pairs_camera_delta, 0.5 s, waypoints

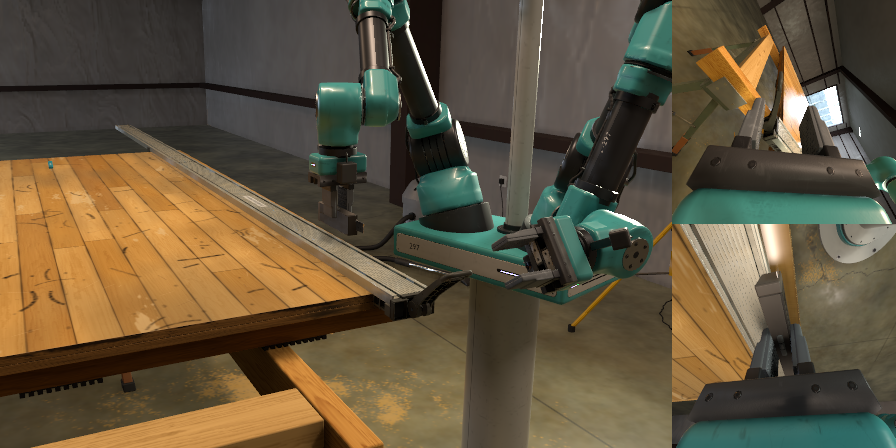R 3 -28 1247, 0 97 26, 90 -11 42, 18. L 238 50 905, -90 11 -42, -26 -91 31, 45. Camera 1247, 0 -97 -25

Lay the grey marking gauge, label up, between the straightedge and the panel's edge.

R: position x=+14 y=+19 z=+0 rotation rx=-0.1 ry=+0.0 rz=-0.2 grip=-18 | L: position x=+0 y=+0 z=+0
